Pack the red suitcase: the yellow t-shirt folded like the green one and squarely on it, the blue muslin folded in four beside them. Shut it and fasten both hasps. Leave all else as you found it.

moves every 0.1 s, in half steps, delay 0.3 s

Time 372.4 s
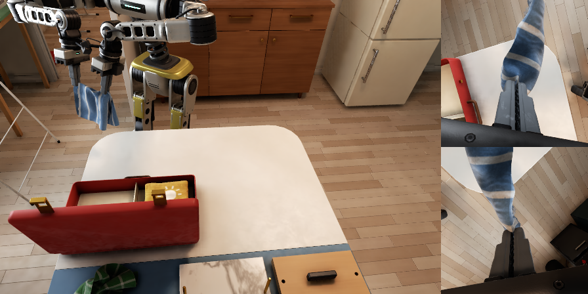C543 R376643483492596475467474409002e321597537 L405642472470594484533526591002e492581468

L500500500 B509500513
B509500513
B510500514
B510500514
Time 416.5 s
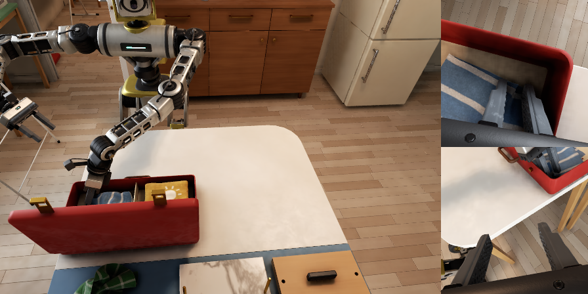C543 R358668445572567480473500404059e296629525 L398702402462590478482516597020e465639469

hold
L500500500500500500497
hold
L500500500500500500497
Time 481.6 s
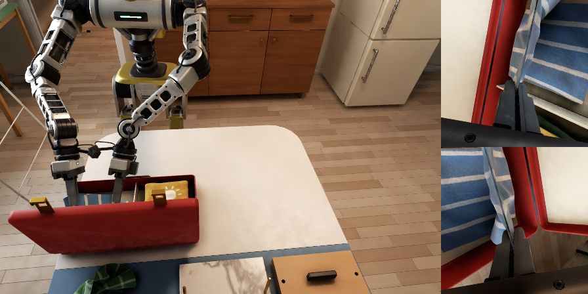C543 R402679382513578439509438422002e355630475 L431680386485576437491562578002e486609467

R497524520510500500500 L499524520510500500500
R497524518510500502500 L499524518510500500500
R499524516508500502500 L499524518508500502500
R499524516508500500500 L499524516508500502500e498504500
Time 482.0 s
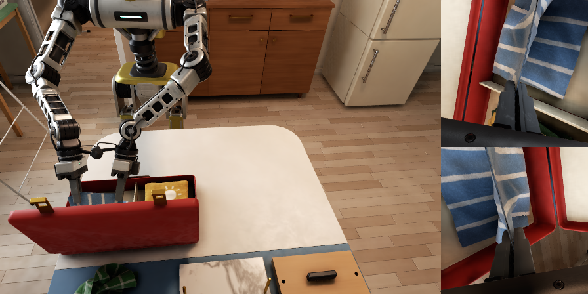C543 R401685387512583445509444418002e354632476 L431685390484581443490556582002e487611468

R498524514508500500500 L500522512508500500500
R498522510506500500500 L498520508506500500500
R498520508506500500500 L498522510506500500500
R500520508 L500520508504500500500
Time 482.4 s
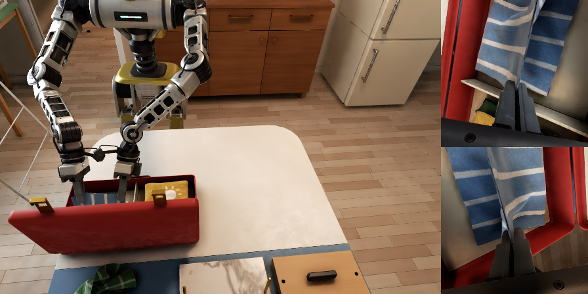C543 R401689390512586449510448415002e355633477 L431689393483584448490551585002e486612468

R500520506504500500500 L500518506504500500500
R498518506 L500518506
R500508504502500500500 L500510504502500500500
R500502502
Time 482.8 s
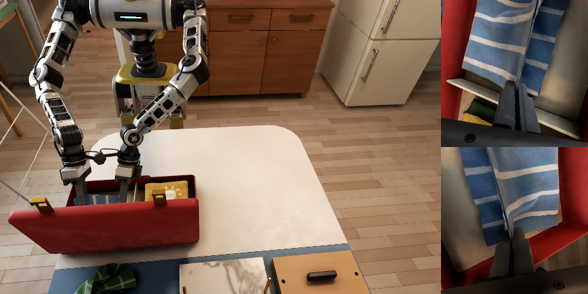C543 R401694392512587453510451413002e356634477 L431694395483585451490548587002e485615468

hold
hold
R500504500500500502500 L500504502
R500508502 L500508504498500500500
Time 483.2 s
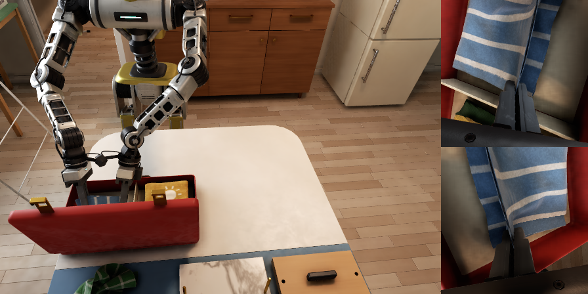C543 R401696392511588454510453412002e356635478 L431696396483586452490547588002e484616469

R500510504 L500512506
R500512506498500500500 L500512506498500500500
R500514506496500500500e492502504 L502512506498500500500
R500514506 L502512506498500500500
R500510506498500500500 L500512504498500500500
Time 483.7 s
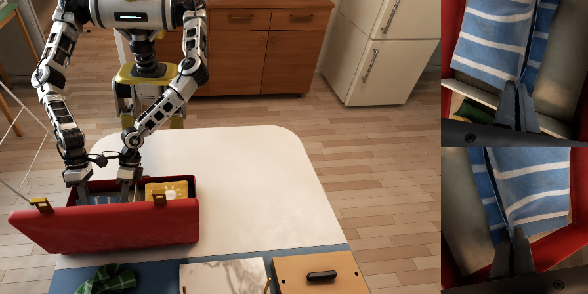C543 R401698393511588453510452413002e357636478 L430698397483585451490548587002e484617469

R500510506 L500510504498500500500
L500504502498500500500
L500502502
R500500500
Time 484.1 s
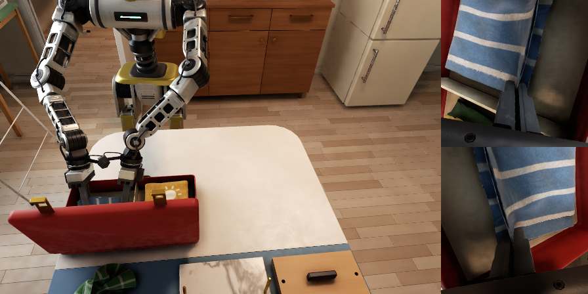C543 R401700394511587452510451414002e355636479 L431700398483585449490550586002e485618470

hold
hold
R500498498498500500510 L502498496500500500507
R500496496498500498514 L502496494500500500514
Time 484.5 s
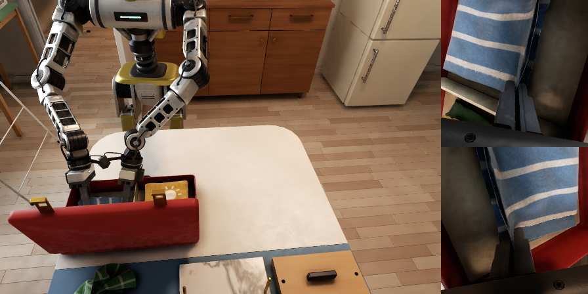C543 R401700394511587452510451414002e355636479 L431700398483584449490550586002e485618470

R500496494 L500494492
R500496492
L500498496
R502498500
R500498506 L500498506
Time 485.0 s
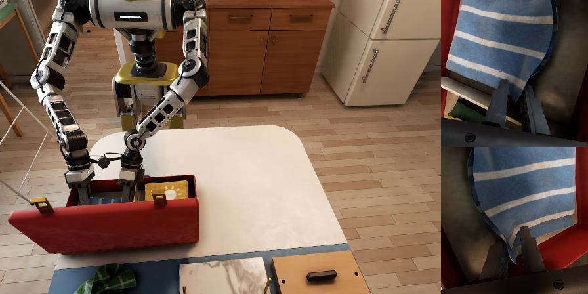C543 R401700393511586451510450414016e356636479 L431700397483584449490550586016e484618469

R498496512 L498496512
R497492516 L500490514
R497488518 L497486518
R497482518 L499482518
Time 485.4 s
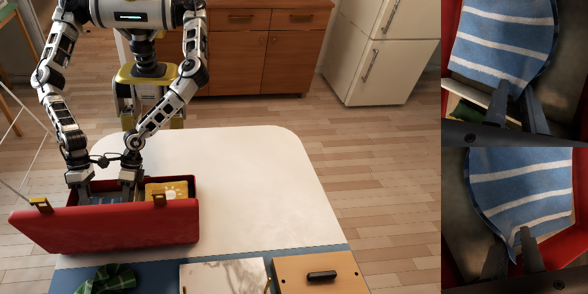C543 R401699394511586451510450414016e354636479 L431699398483584449490550586016e485618469

R497476518 L497478518
R497470518 L497470518e516474495
R497466518 L497464518
R499460518 L497460520
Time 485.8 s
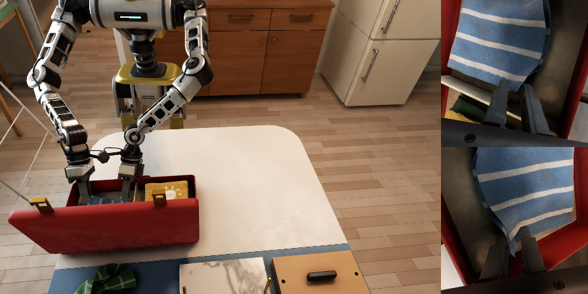C543 R401696398511586451510450414016e349636481 L430696401483584449490550586016e489615469

R497456520 L499456520
R497452520 L497452520
R497450518 L497452520
R499456516 L497458516
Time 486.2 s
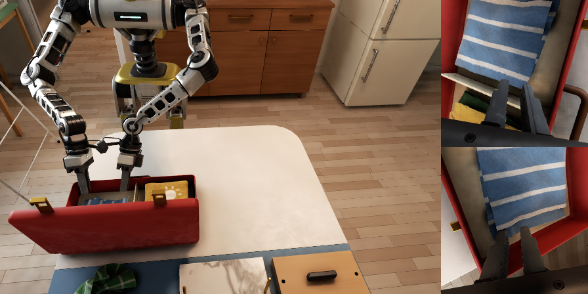C543 R400687403511586451510450414016e344635482 L430686406483584449490550586016e494608468

R500468512 L500466510
R500484506 L498482506
R500494502
hold
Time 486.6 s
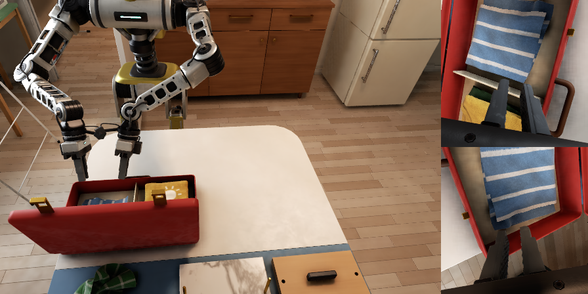C543 R400678406512586451510450414016e340632482 L430678409483584449490550586016e498603468

hold
B500500499
B500500489
B500500472
R496500500 B500500455
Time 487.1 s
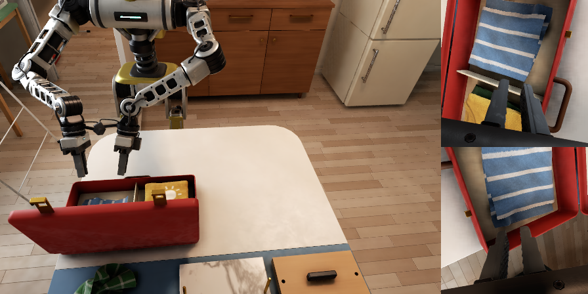C543 R399676406511586451510450414016e340632482 L429676410483584449490550586016e498603468

L496500502 B500500446
R498500500 B500500444
B500500451
B500500466
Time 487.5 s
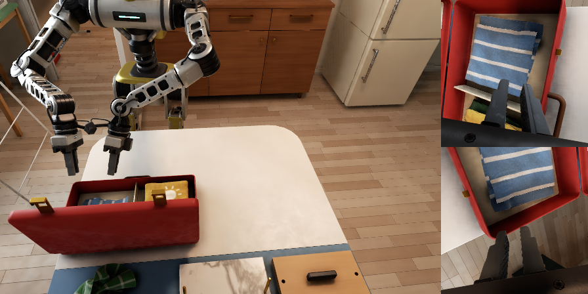C543 R385676409506586450502450414016e332632492 L415677410478584451498550587016e487603460

L502500498 B500500485
R504500498 L504500498
hold
hold
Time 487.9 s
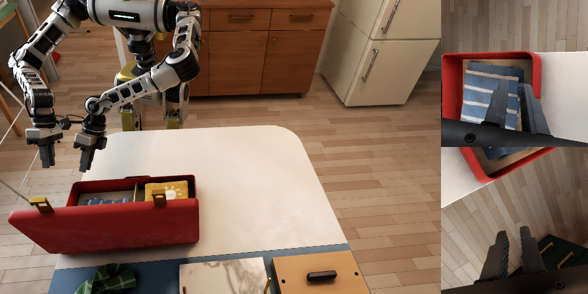C543 R367676416500586450490450414016e326632503 L396677412472584454510550586016e476603454

hold
R508500504498498500500 L516484493496496498503
R516500511496498500497 L535466485494490496506
R520500515494496502500 L543456479492488494500
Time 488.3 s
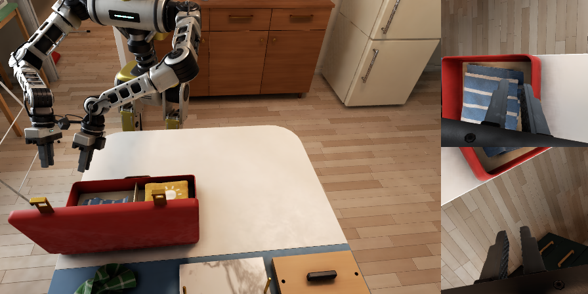C543 R368676415500586450491450414016e326632502 L397677412472584454509550586016e477603454

R522500515494496502497 L545454478490486492504
R522500515494496500500 L551452472490484492500
R524500515492496500500 L555448468490484492505
R525500517492496502500 L557446464488484492500e522466503
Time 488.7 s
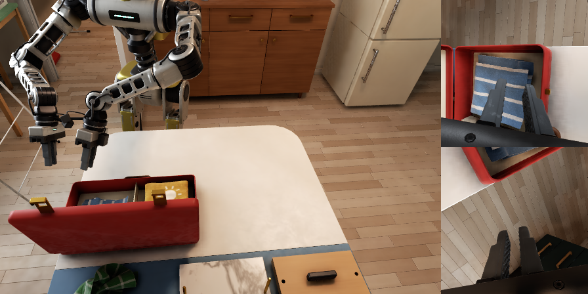C543 R371676418501585447493447416012e326633504 L405669409479583448505554584027e482597454

R529500519492494502500 L559448460488482490505e522464505
R529500519492494502500 L562450456486482490500e518470505
R529500519492494502497 L562450454486482490504
R529500519490496500500 L564452450488482492500
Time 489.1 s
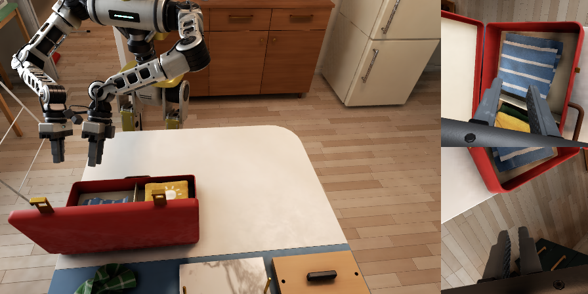C543 R376676421502582442496442418012e326635506 L417658402491579440499561580037e488590454

R529500519490496500500 L564456448488484492504
R529500519492494502500 L562460446488490494500
R531500519492494502500 L560460442490496498504
R531500519492494502500 L558464440492500500500e528488509
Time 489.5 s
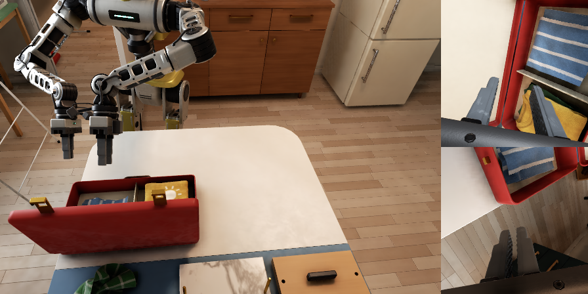C543 R383676425504577437499437423008e326638508 L430647391505573432493568573045e492586456

R529500519492494502503 L556468440492500500503e522486509
R525500517492496500503 L554470440492500498500
R523500517492496500489 L548474440492500498500
R524500515492496502500 L546476442492500500500
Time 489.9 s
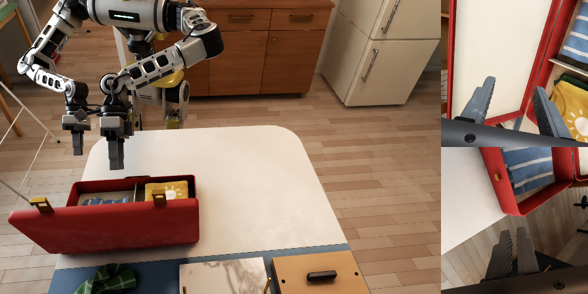C543 R390676430506573432504431427011e328641509 L445638377509568427492574567051e497583457

R522500515494496502500 L542480447494500500505
R520500513494496500500 L538484451494500500500
R516500511496496500500 L529488457494500500500
R510500506498498500500 L519494475
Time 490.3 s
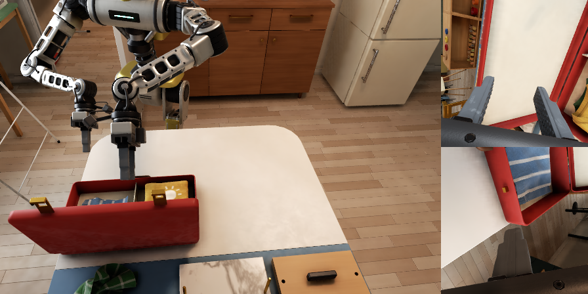C543 R395676433507569428506428431000e329643510 L454633365509564424493577564057e499584458

R504500502 L506496492
hold
hold
L500510490
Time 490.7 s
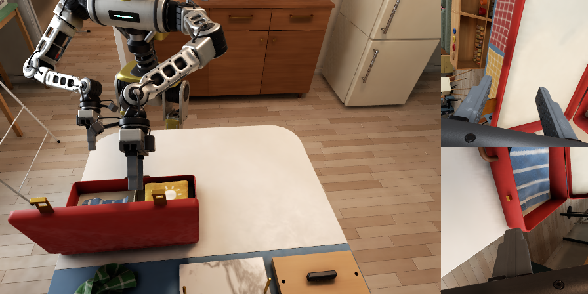C543 R398676435509567426508426433000e330644511 L460631358509562422493579561056e498585457

L503520480
L501526476
L501524474
L503524474
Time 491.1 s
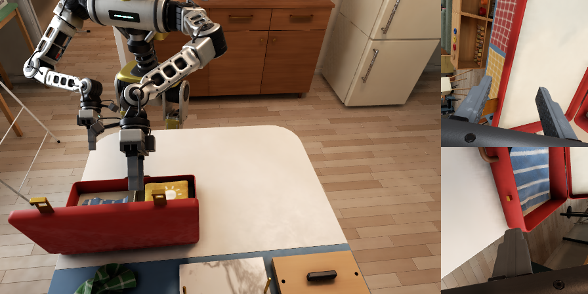C543 R398676435509567426507426433000e330644511 L460633356509562422493579561056e496587457

L503524476
L503522480
L503516482
L500512488
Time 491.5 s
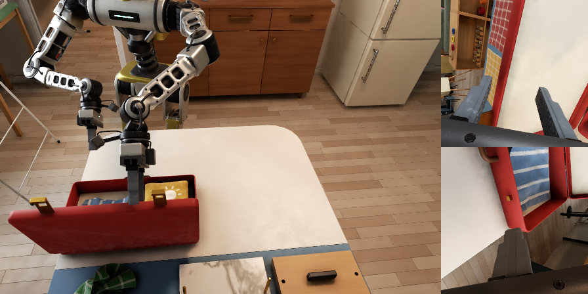C543 R398676435509567426507426433000e330644511 L461638351509562422493579561056e491591455

L500508492
L500508500
L500510504500500500497
L500508508
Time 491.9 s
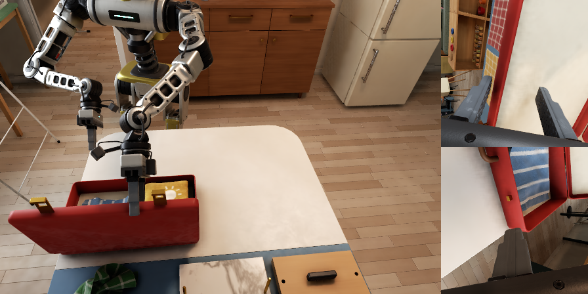C543 R398676435509567426507426433000e330644511 L461641348509562422493579561056e487594454

L500506510
L500506514504500498495
L499504518502500498491
L497504522e518482505
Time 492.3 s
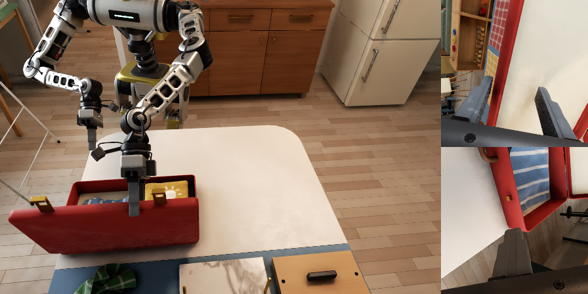C543 R398676435509567426507426433000e330644511 L461641349509560421492580560055e489594454

L497506522504500500495e516484505
L499506520
L499508518
L500508512
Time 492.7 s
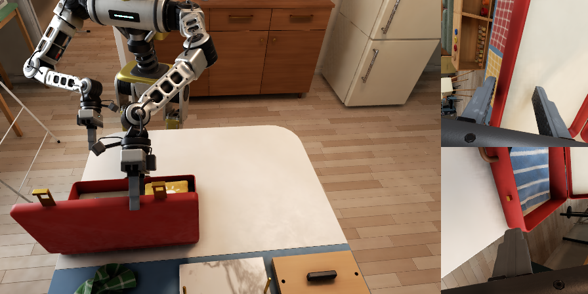C543 R398676435509567426507426433000e330644511 L460639352509560420493580559043e492590455

L500510506
hold
hold
L502512508506500500497
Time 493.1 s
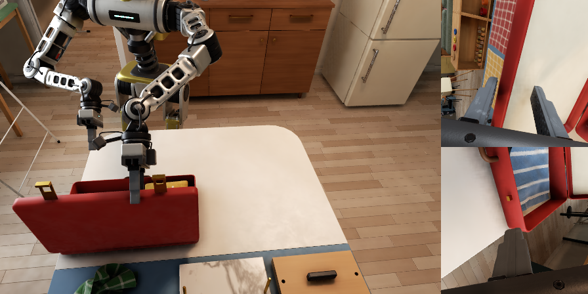C543 R398676435509567426507426433000e330644511 L460638354509560421493580560043e494589456

L502514514
L499514520506500498495
L499514522504500498493
L499514526
L499514528504500498497
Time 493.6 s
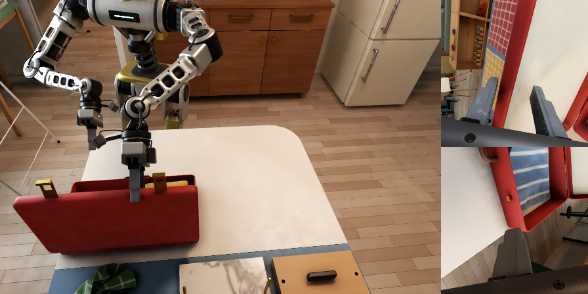C543 R398676435509567426507426433000e330644511 L460638357509561421492579561040e496588456

L499508528
L499502526504500500500
L499496526
L499492528
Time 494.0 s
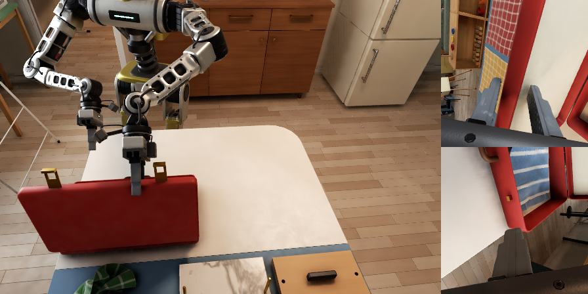C543 R398676435509567426507426433000e330644511 L459638361509562422493579561034e500587458

L497494532
L495498536
L495506542
L494512548e522494511
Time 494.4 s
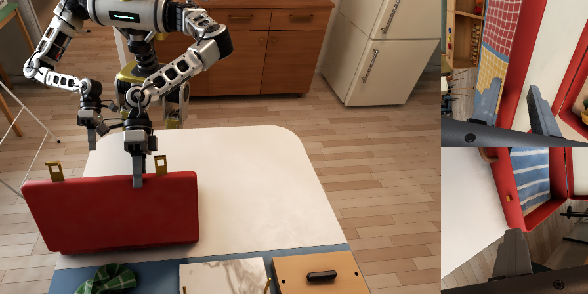C543 R398676435509567426507426433000e330644511 L459638368509563423493578562034e504586459

L494518550e518496509
L494522552e518502509
L494526554e518504509
L494528554
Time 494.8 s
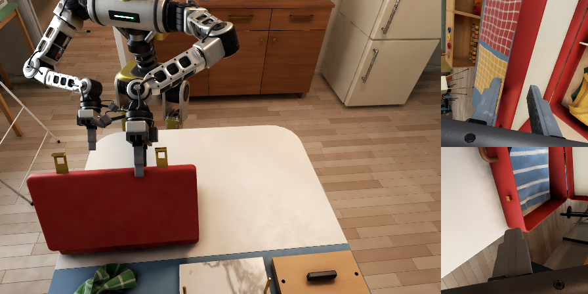C543 R398676435509567426507426433000e330644511 L458639377509563423493578562034e508585462

L494530552
L494532550
L494534548
L492538546
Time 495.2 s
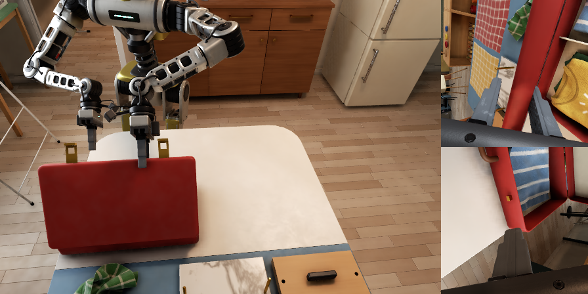C543 R398676435509567426507426433000e330644511 L456645389509563423493578562034e512587463

L495540544
L495544540
L497546536
L497546532
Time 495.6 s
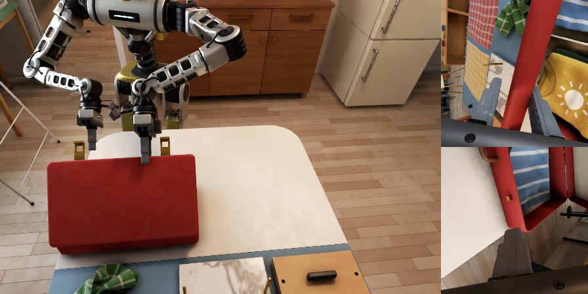C543 R398676435509567426507426433000e330644511 L455653399509563423493578562034e513591463

L495546528e488518494
L495544524500500500503
L497540518
L499538516500500500504
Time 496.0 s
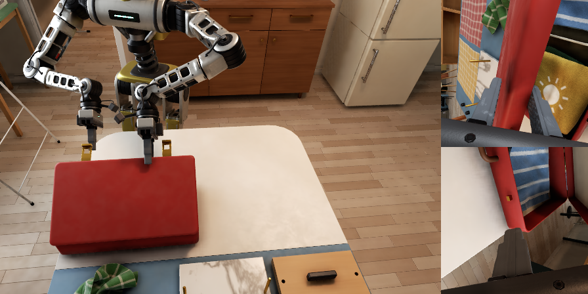C543 R398676435509567426507426433000e330644511 L454663407509563423493578562034e512596462

L500536512
L500534510
L500530508
L500526506500500500503
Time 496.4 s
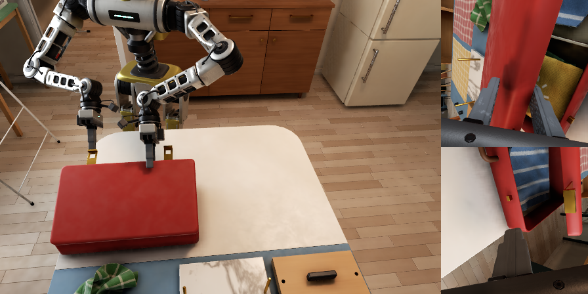C543 R398676435509567426507426433000e330644511 L454671411509563423493578562038e510601462

L500522504
L500516504
L500508502
L500502500
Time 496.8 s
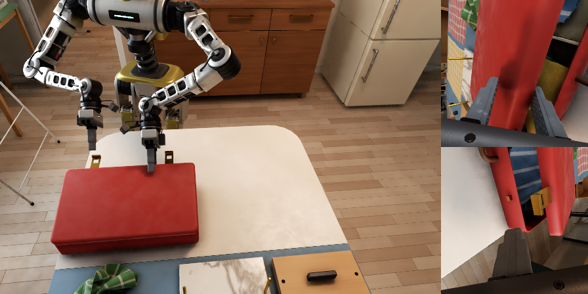C543 R398676435509567426507426433000e330644511 L453678413509563423493578562041e508605462

hold
hold
L498504500
L498506502498500500500
L498510504
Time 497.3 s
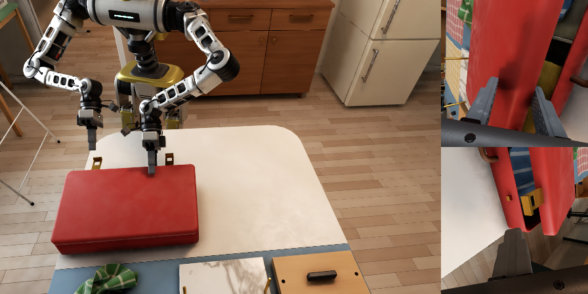C543 R398676435509567426507426433000e330644511 L453680413509563423493578562041e508605462

L500512504
L500512504
L500512506
L500510508
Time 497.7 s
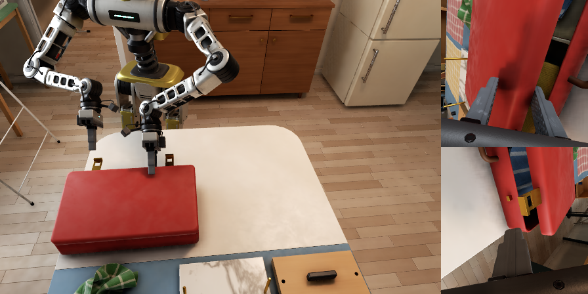C543 R398676435509567426507426433000e330644511 L453682414509562422493578562041e507607462

L500508506e496500498
L498506506e494496496
L498504504e496500498
L498502504
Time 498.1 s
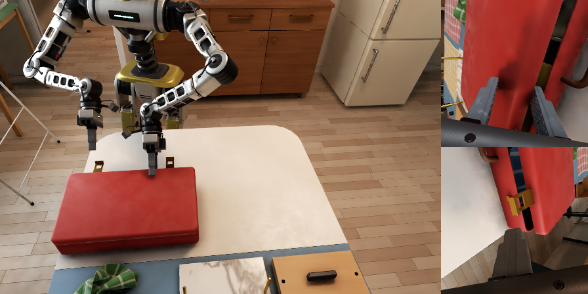C543 R398676435509567426507426433000e330644511 L453684415509562422493578562041e507608461

L500502504
L500502504
L500504504
hold
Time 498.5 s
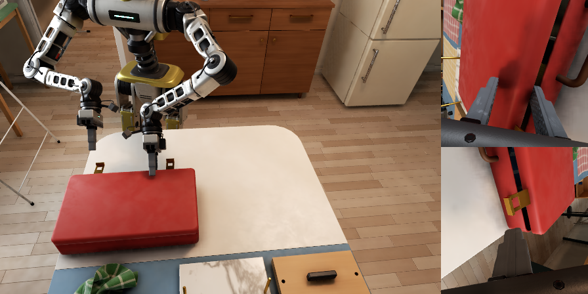C543 R398676435509567426507426433000e330644511 L453685415509562422493578562041e506608461

L500502502
L500502504
L500502504
L500502502
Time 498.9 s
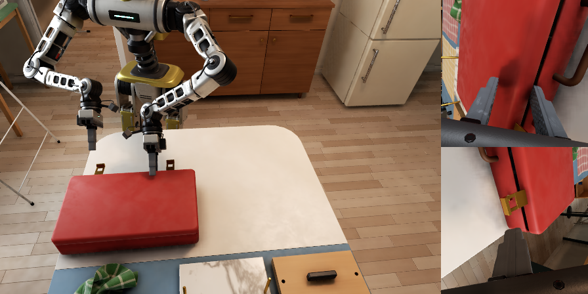C543 R398676435509567426507426433000e330644511 L453686416509562422493578562041e506609461

L500502502
L500502504
L500502504
L498502504
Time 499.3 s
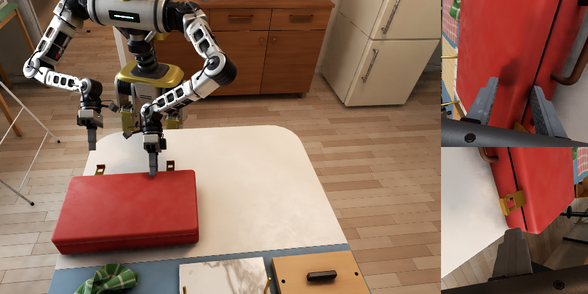C543 R398676435509567426507426433000e330644511 L453686417509562422493578562041e506609461

L498504506
L500502508
L502498508
L502498506
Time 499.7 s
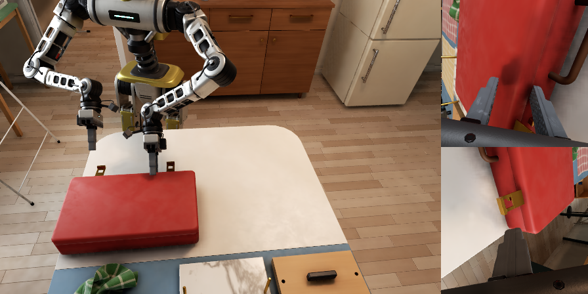C543 R398676435509567426507426433000e330644511 L452687418509562422493579562041e505610461

L500500502
hold
hold
R504502498 L498482502504500498490
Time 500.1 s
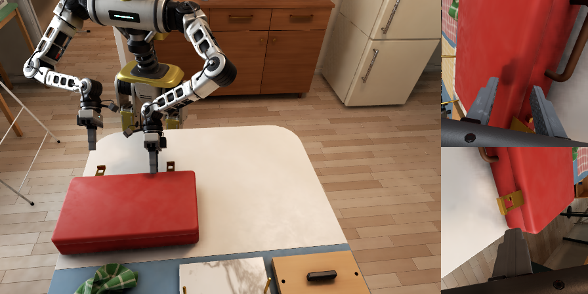C543 R398676435509567426507426433000e330644511 L453686419509562422493579562041e506610461

R506506494498500502500 L496464502506500496479
R508508492 L494458502508500496500
R508510492498500500500 L492466500510500496494
R508510492 L488478494514500494500
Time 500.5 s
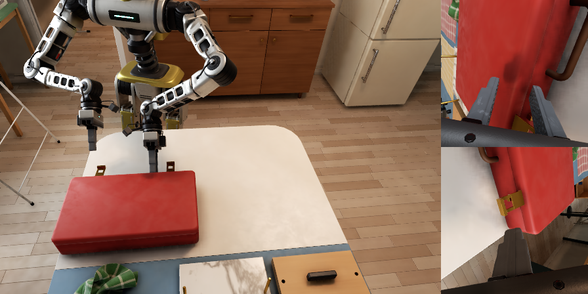C543 R398677434509567426508425434000e331645510 L452683419510564424494577563020e506608461

R510512490496500500500 L484490485516498493495e478478487
R510510488 L481496477518498491500e468482485
R510510490496500500500 L477496471518498491500e464486485
R510512490 L475498467518498493500e461486485
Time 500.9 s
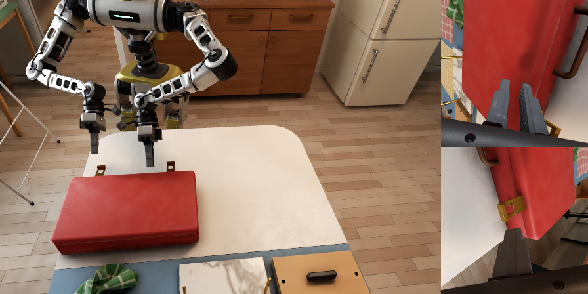C543 R400679433509565425508424435000e333646510 L450678418513571430496570571008e505603460

R510514490498500500500 L475498463518498493492
R512512490498500500500 L475500465518498491500
R510512490498500500500 L477506469516498491500
R510508490496500500500 L477514473514498492500
